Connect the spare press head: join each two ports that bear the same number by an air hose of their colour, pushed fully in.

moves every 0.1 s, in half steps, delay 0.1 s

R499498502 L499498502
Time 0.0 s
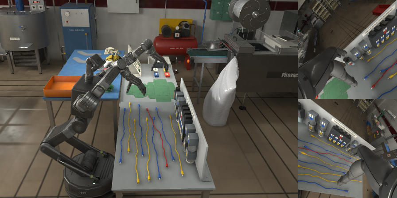C528 R483700646500600500599500489096t515488623i521606624m504606625r487607622l472604602e415691595 L525694731500600500401500511096t515512623i521394624m504394625r487393622l472396602e463692785

R496492501 L496492501
R494478502499500498500e515500500 L492478502e493480498
R492460502e521492502 L490460503499500498500e485462500
R493448504e523480506 L492444502e482448495
R493442504e519470509 L495442504e483446486
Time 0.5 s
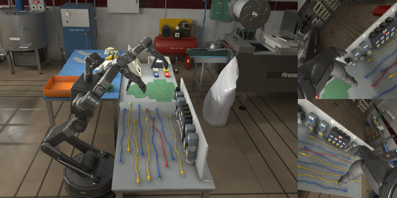C528 R482694646501600500599499489096t515488623i521606624m504606625r487607622l472604602e418689595 L524687731501600500401501511096t515512623i521394624m504394625r487393622l472396602e461685785

R497442503e514466511 L499444502e483444486
R500452500e508466506 L501452502e486450489
R501456502e504464505 L501456502e487452491
R501456502e504464505 L500456500e490454493
R501456502e504464505 L499456502e490454493
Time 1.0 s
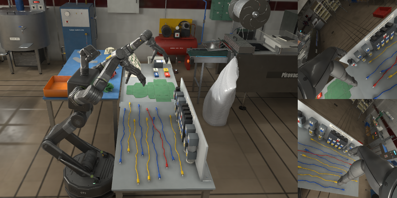C528 R482682646501600500599499489096t515488623i521606624m504606625r487607622l472604602e420682597 L524675731500600500401500511096t515512623i521394624m504394625r487393622l472396602e458674782

R501456502e504466505 L499458502e490454493
R499462502e504470505 L501464502e492460494
R501464502e506472505 L501464502e494462493
R501466502e507474504 L501466502500500500500e494462495
R501474502e506478500 L501476502e497466503
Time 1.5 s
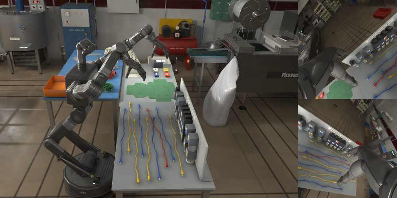C528 R482672646501600500599499489096t515488623i521606624m504606625r487607622l472604602e421673598 L525666731500600500401500511096t515512623i521394624m504394625r487393622l472396602e455663781

R501488502500500500500e506492500 L501490502e501482504
Le502496501
hold
R496494501500500500500
hold
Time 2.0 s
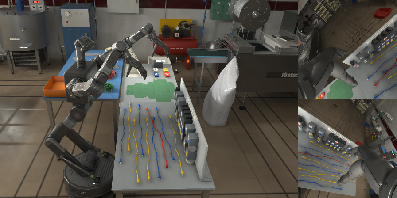C528 R483671646500600500599500489096t515488623i521606624m504606625r487607622l472604602e422671598 L526664731500600500401500511096t515512623i521394624m504394625r487393622l472396602e455659781

hold
B501497501
R499498502 B503489504
L499498498 B505478507
B508467511
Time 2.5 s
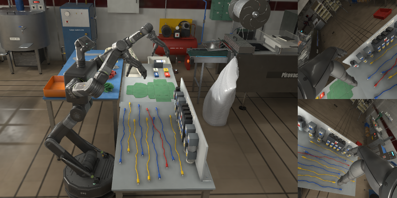C528 R484670644500600500600500490096t515488623i521606624m504606625r487607622l472604602e424671594 L526664730500600499400500509096t515512623i521394624m504394625r487393622l472396602e455659777

B511458514
B514450516
B515445518
B515443519
B515441520
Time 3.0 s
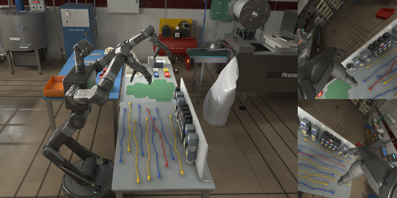C528 R493671622500600500600500497096t515488623i521606624m504606625r487607622l472604602e436671570 L529664710500600500400500503096t515512623i521394624m504394625r487393622l472396602e455659755

B515443519
B515446518
B513452516
B511458514
B508467511
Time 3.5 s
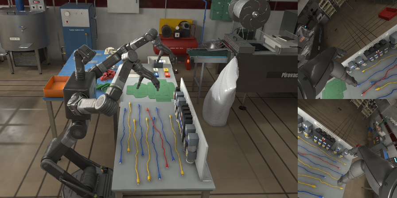C528 R504671600500600501600500503096t515488623i521606624m504606625r487607622l472604602e450671547 L534664691500600500400500497096t515512623i521394624m504394625r487393622l472396602e457659732

B506478508
B503489504
hold
hold
hold
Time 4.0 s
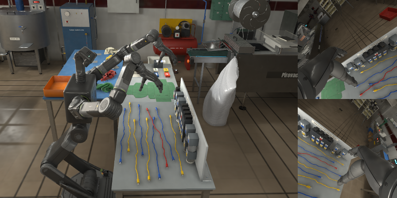C528 R506670597500600500600500504096t515488623i521606624m504606625r487607622l472604602e453671542 L535664688500600500400500495096t515512623i521394624m504394625r487393622l472396602e458659727

hold
hold
hold
hold
hold
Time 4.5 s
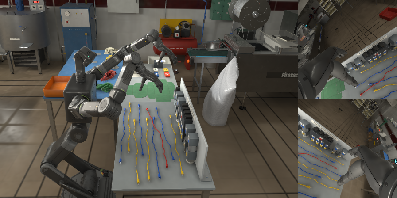C528 R506671596500600500600500504096t515488623i521606624m504606625r487607622l472604602e453671541 L535664687500600500400500496096t515512623i521394624m504394625r487393622l472396602e458659726

L497498505
E508509
E524529
R498498500 E540548
E542551
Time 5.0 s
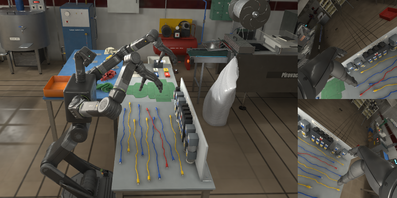C528 R506670597500600500600500504096t515488623i521606624m504606625r487607622l472604602e453671541 L535664687500600500400500496096t515512623i521394624m504394625r487393622l472396602e458659726

E530536
hold
hold
hold
hold
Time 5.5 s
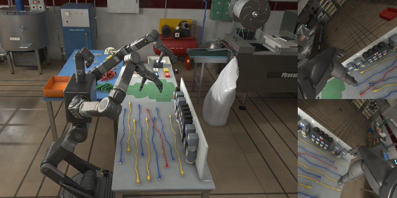C528 R506671597500600500600500504096t515488623i521606624m504606625r487607622l472604602e453671541 L535664687500600500400500496096t515512623i521394624m504394625r487393622l472396602e458659726

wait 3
Li499500500m500510500r500504501
Li497500500m500534493r500524499l501512505
Li495500500m501555471r501558481l504543504
Li495500500m502550457r502560455l507563481
Lm502529460r503540449l506552456
Lm501509478l503524456
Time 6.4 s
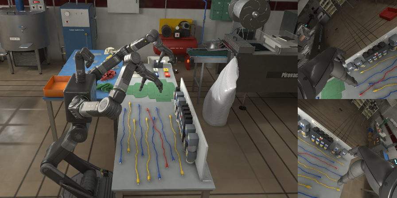C528 R506671597500600500600500504096t515488623i521606624m504606625r487607622l472604602e453671541 L535664687500600500400500496073t515512623i516395624m505452592r489456592l477450598e458659726

Lm501502492l501503476
Lm500500495l500498493
Lr500500498l500499497
Lr500500498l500499497
Lr500499497
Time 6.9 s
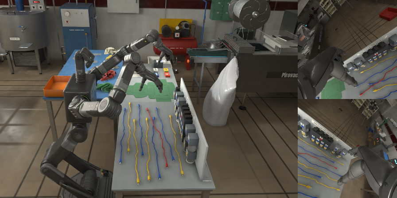C528 R506671597500600500600500504096t515488623i521606624m504606625r487607622l472604602e453671541 L535664687500600500400500496072t515512623i515395624m506456575r490460569l479461562e458659726

Lr500500498
Lr500500499
L498498498498500500500
L500500492494500498500
L505504482486500497500
L507506472480502495500
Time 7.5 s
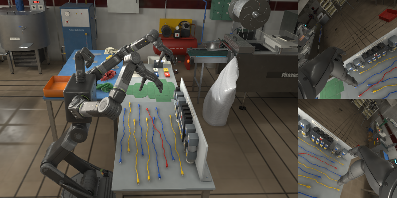C528 R506670597500600500600500504096t515488623i521606624m504606625r487607622l472604602e453671541 L536665685501600496400501496072t515512623i515395624m506456575r490460566l479461560e459660727

L508506464474502495500e504510510
L508506454466500494500e503512514
L508504446460500496500e503516514
L505504438452500498500e507522516
L503498432444500499500e507526520
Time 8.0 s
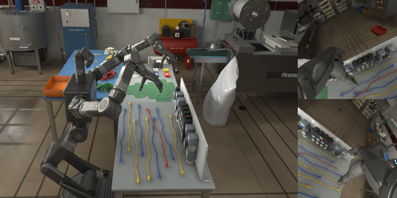C528 R506671597500600500600500504096t515488623i521606624m504606625r487607622l472604602e453671541 L539666672504594466400503496072t515512623i515395624m506456575r490460566l479461560e460663730

L497492428436500503500e505526524
L491484426430498507500e507530524
L485478429423498515500e507536526
L479468431417498520500e507538526
L475460439411498528500e505540528
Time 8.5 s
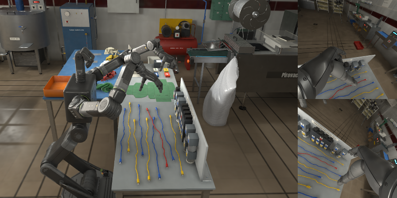C528 R506670597500600500600500504096t515488623i521606624m504606625r487607622l472604602e453671541 L537661651499557418401491495072t515512623i515395624m506456575r490460566l479461560e461671736

L472450451406498536500e503542530
L471442469402500544500e503544530
L473436487400502552500e499544532
L478440507395502559500e499548532
L485440527393504565500e497548532
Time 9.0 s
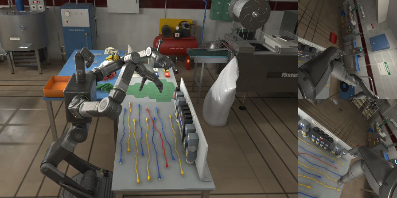C528 R506671597500600500600500504096t515488623i521606624m504606625r487607622l472604602e453671541 L531644643494474404412456518072t515512623i515395624m506456575r490460566l479461560e461681744

L492450548393508571500e497550530
L501460566391510575500
L512480581390510579500
L524500587392510577500
L536524590397508575500e491540522
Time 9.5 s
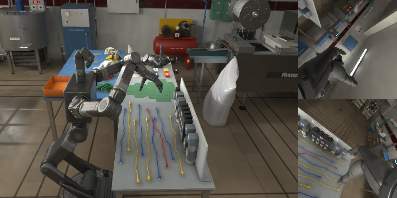C528 R506671597500600500600500504096t515488623i521606624m504606625r487607622l472604602e453671541 L533634659526414455446449567072t515512623i515395624m506456575r490460566l479461560e459690750

L544550590403502572500e493534516
L546570590405496570500e491526516
L542592590407492568500e491524514
L534606590409488564500e489522516
L522624587413484562500e487522517
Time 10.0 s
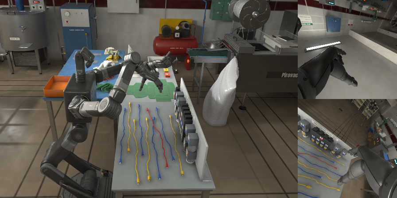C528 R506670597500600500600500504096t515488623i521606624m504606625r487607622l472604602e453671541 L546651684575439524464493593072t515512623i515395624m506456575r490460566l479461560e457698755

L510634581415478558500e491522512
L497638576421472555500e489518514
L481640569428468551500e492518510
L469640565434464549500e492516510
L459636558444460546500e492516510
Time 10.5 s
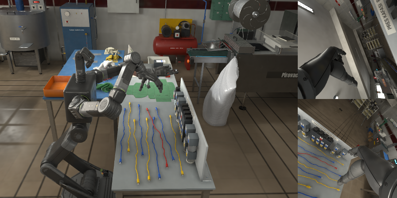C528 R506670597500600500600500504096t515488623i521606624m504606625r487607622l472604602e453671541 L546693707576516563436532569072t515512623i515395624m506456575r490460566l479461560e453704760

L450634552452458544500e496516504
L440624547460456542500e496514504
L434614543466458541500e496514504
L430598539472458535500e496512504
L430582533479462531500e498510500
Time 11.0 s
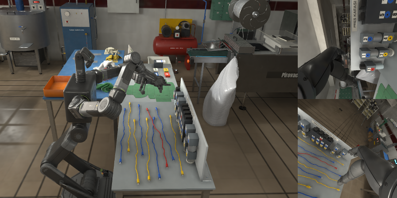C528 R506671597500600500600500504096t515488623i521606624m504606625r487607622l472604602e453671541 L530726719538560570407522531072t515512623i515395624m506456575r490460566l479461560e451708762

L433568529485464527500e498506502
L439556525489468524500e498506502
L443546521493472520500e498506502
L451534516495476516500
L459526512497482514500
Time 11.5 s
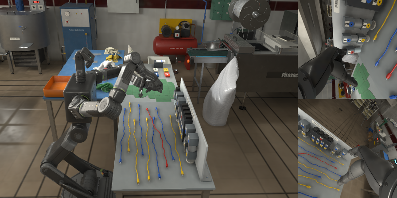C528 R506670597500600500600500504096t515488623i521606624m504606625r487607622l472604602e453671541 L515740725508571570400506505072t515512623i515395624m506456575r490460566l479461560e450709762

L470518509498486510500
L480508507500492506500
L490502504500496502500
L496500502500498502500
hold
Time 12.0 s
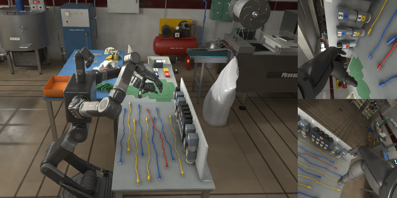C528 R506670597500600500600500504096t515488623i521606624m504606625r487607622l472604602e453671541 L509743726498572570400500497072t515512623i515395624m506456575r490460566l479461560e450711762

hold
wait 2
L498496500
L496494500
hold
hold
